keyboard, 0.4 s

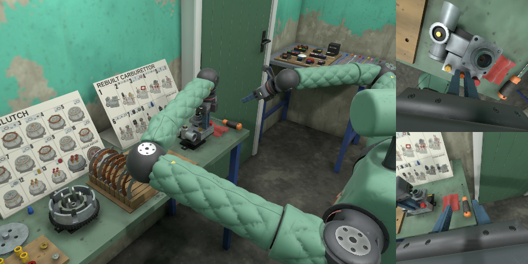R 235 610 1308, -62 62 49, 62 0 78, 48. L 48 691 1201, 0 100 0, 43 0 90, 11. Base. Camera 1626, 1 52 86, 100 -2 0

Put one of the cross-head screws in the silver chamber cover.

L> e12 x11
